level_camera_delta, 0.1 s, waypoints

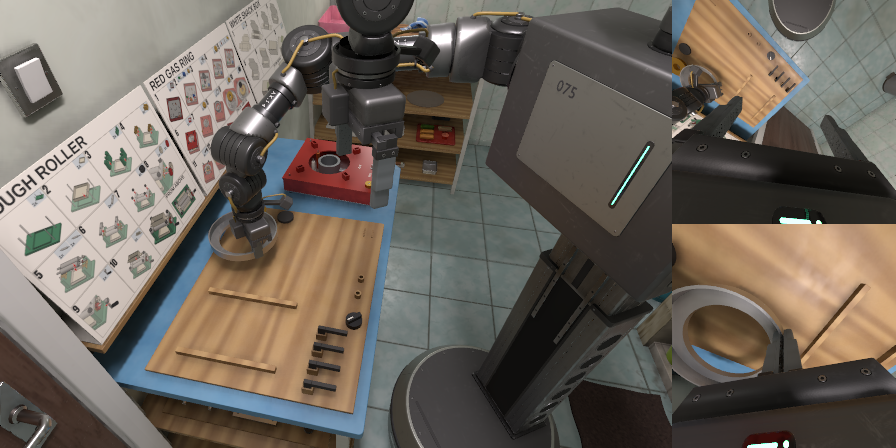R -189 690 636, 0 100 0, 53 0 -85, 3. L 32 292 412, 0 100 0, 33 0 -94, 110. Base. Camera 779, 0 69 73, 100 0 0

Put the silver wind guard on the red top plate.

R500487500500500500497 L500500500 B500500501
